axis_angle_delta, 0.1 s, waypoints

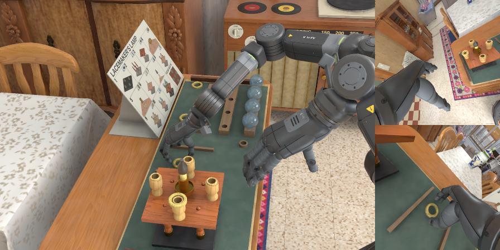R 581 -238 45, 0 0 -100, 100 0 0, 50, tips 15 14 125, 23 79 125, 7 79 125, -10 40 66, -21 39 59. L 380 245 432, 0 0 -100, -100 0 0, 96, tips 15 12 123, 21 -106 124, 4 -106 125, -13 -107 122, -28 -104 102. Base. Camera 545 818 994, 0 -79 -61, -100 4 -6

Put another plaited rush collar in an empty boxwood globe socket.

right position: 0.0 0.0 -0.4; gripper: 5.0; thumb: 0.0 0.1 0.0; middle: 0.0 -0.1 0.0; ring: 0.0 0.0 0.0; little: 0.1 0.0 0.0
left position: 0.0 0.0 0.0; rotation: 0.32 0.93 0.21 0.1
base: 0.0 0.0 0.0
